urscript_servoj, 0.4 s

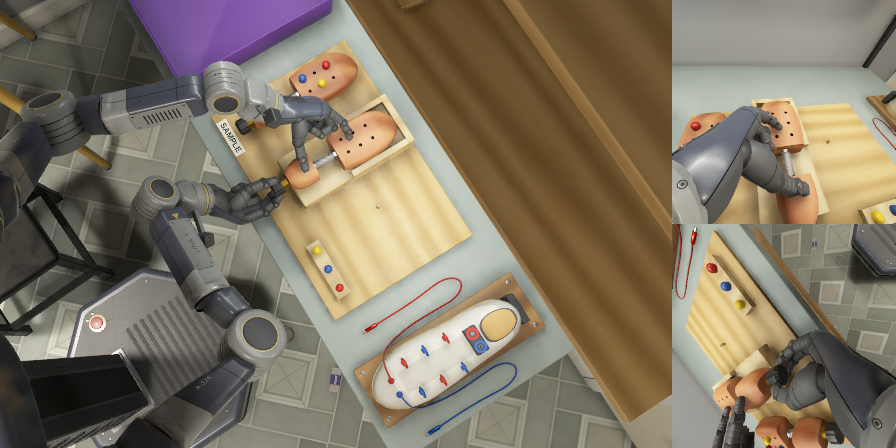R joints -21 54 -86 66 11 -96 -99, 488 94 62, 99 -4 -16, -16 -37 -92, 24, tips 14 26 124, 25 66 126, 6 66 125, -10 40 61, -21 39 55. L joints 40 48 -66 74 62 -50 34, 610 94 100, -4 -67 -75, -100 -4 8, 61, tips 19 6 124, 15 -98 125, 6 -44 74, -10 -40 66, -21 -39 60. Torso joints 573. Base. Camera 421 -196 1329, 10 13 -99, 83 -56 1
servoj([-0.3743, 0.9499, -1.4927, 1.1433, 0.1962, -1.6809, -1.7349]) # right
rq_move(190) # right
set_thumb([0.014, 0.026, 0.124]) # right
set_index([0.025, 0.066, 0.126]) # right
set_middle([0.006, 0.066, 0.125]) # right
set_ring([-0.010, 0.040, 0.061]) # right
set_little([-0.021, 0.039, 0.055]) # right
servoj([0.6947, 0.8363, -1.1496, 1.2955, 1.0881, -0.8703, 0.5993]) # left
rq_move(92) # left
set_thumb([0.019, 0.006, 0.124]) # left
set_index([0.015, -0.098, 0.125]) # left
set_middle([0.006, -0.044, 0.074]) # left
set_ring([-0.010, -0.040, 0.066]) # left
set_little([-0.021, -0.039, 0.060]) # left
set_torso([0.573])
set_base([0.000, 0.000, 0.0000])

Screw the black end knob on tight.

servoj([-0.0405, 0.7646, -1.4787, 1.4631, -0.0242, -1.3179, -1.3279]) # right
rq_move(230) # right
set_thumb([0.017, 0.037, 0.122]) # right
set_index([0.023, 0.060, 0.124]) # right
set_middle([0.006, 0.061, 0.123]) # right
set_ring([-0.010, 0.041, 0.058]) # right
set_little([-0.021, 0.040, 0.052]) # right
servoj([0.6982, 0.8077, -1.1663, 1.2813, 1.0591, -0.8287, 0.5615]) # left
rq_move(132) # left
set_thumb([-0.007, -0.015, 0.122]) # left
set_index([0.014, -0.095, 0.125]) # left
set_torso([0.572])
set_base([0.000, 0.000, 0.0002])
